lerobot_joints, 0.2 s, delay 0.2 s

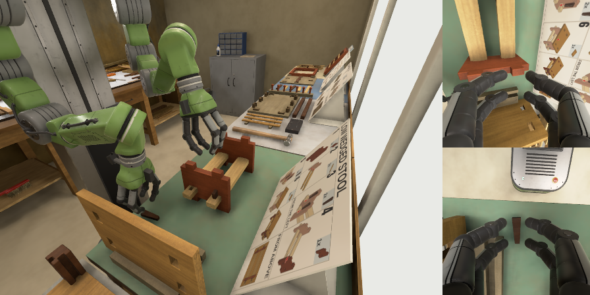R joints -6 -29 51 83 120 148 31, 363 -168 64, -14 -1 -99, -8 100 0, 26, tips 19 -21 147, 18 21 146, -18 21 146, -18 -21 146. L joints -30 -6 58 69 129 130 -20, 521 -34 212, 30 -9 -95, 95 -1 31, 26, tips 18 21 146, 18 -21 146, -18 -21 147, -18 21 147. Torso joints 775. Base. Camera 774 -409 485, -43 74 -52, 88 48 -4
{"right_j1.pos": -6.0, "right_j2.pos": -29.4, "right_j3.pos": 51.3, "right_j4.pos": 82.7, "right_j5.pos": 120.3, "right_j6.pos": 147.6, "right_j7.pos": 31.4, "right_grip.pos": 21, "right_thumb_x.pos": 18.7, "right_thumb_y.pos": -21.0, "right_thumb_z.pos": 146.9, "right_index_x.pos": 18.4, "right_index_y.pos": 20.9, "right_index_z.pos": 146.3, "right_middle_x.pos": -18.4, "right_middle_y.pos": 21.1, "right_middle_z.pos": 146.4, "right_ring_x.pos": -18.4, "right_ring_y.pos": -21.1, "right_ring_z.pos": 146.4, "left_j1.pos": -29.8, "left_j2.pos": -5.6, "left_j3.pos": 58.5, "left_j4.pos": 68.8, "left_j5.pos": 128.5, "left_j6.pos": 130.2, "left_j7.pos": -20.4, "left_grip.pos": 20, "left_thumb_x.pos": 18.4, "left_thumb_y.pos": 20.6, "left_thumb_z.pos": 146.1, "left_index_x.pos": 18.4, "left_index_y.pos": -21.2, "left_index_z.pos": 146.5, "left_middle_x.pos": -18.4, "left_middle_y.pos": -20.9, "left_middle_z.pos": 146.5, "left_ring_x.pos": -18.4, "left_ring_y.pos": 20.6, "left_ring_z.pos": 146.7, "t1.pos": 775.2, "forward.pos": 0.0, "left.pos": 0.0, "turn_left.pos": 0.0}

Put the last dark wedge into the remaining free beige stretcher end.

{"right_j1.pos": -5.8, "right_j2.pos": -29.0, "right_j3.pos": 52.2, "right_j4.pos": 80.1, "right_j5.pos": 119.3, "right_j6.pos": 149.1, "right_j7.pos": 29.0, "right_grip.pos": 21, "right_thumb_x.pos": 18.7, "right_thumb_y.pos": -21.1, "right_thumb_z.pos": 146.9, "right_index_x.pos": 18.4, "right_index_y.pos": 21.0, "right_index_z.pos": 146.2, "right_middle_x.pos": -18.4, "right_middle_y.pos": 21.2, "right_middle_z.pos": 146.3, "right_ring_x.pos": -18.4, "right_ring_y.pos": -20.5, "right_ring_z.pos": 146.3, "left_j1.pos": -24.0, "left_j2.pos": -15.1, "left_j3.pos": 57.7, "left_j4.pos": 81.0, "left_j5.pos": 136.8, "left_j6.pos": 124.0, "left_j7.pos": -21.1, "left_grip.pos": 21, "left_thumb_x.pos": 18.4, "left_thumb_y.pos": 20.5, "left_thumb_z.pos": 146.1, "left_index_x.pos": 18.4, "left_index_y.pos": -21.0, "left_index_z.pos": 147.1, "left_middle_x.pos": -18.4, "left_middle_y.pos": -21.0, "left_middle_z.pos": 146.5, "left_ring_x.pos": -18.4, "left_ring_y.pos": 20.9, "left_ring_z.pos": 146.8, "t1.pos": 775.3, "forward.pos": 0.0, "left.pos": 0.0, "turn_left.pos": 0.0}
